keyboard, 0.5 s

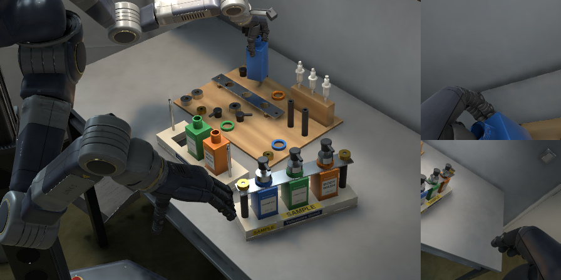R -89 776 763, 0 100 0, 92 0 38, 96, tips 15 -12 123, 21 106 124, 4 106 125, -13 107 122, -28 104 102. L 63 1009 1668, 0 100 1, -46 0 -89, 44, tips 15 -16 124, 24 -75 125, 6 -75 125, -10 -40 60, -21 -40 54. Base. Camera 1160, -5 63 78, 100 7 0

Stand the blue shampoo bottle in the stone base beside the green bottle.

L> a37 r10 s44 e35 x15 ring -1 -2 -2 little -1 -1 -2
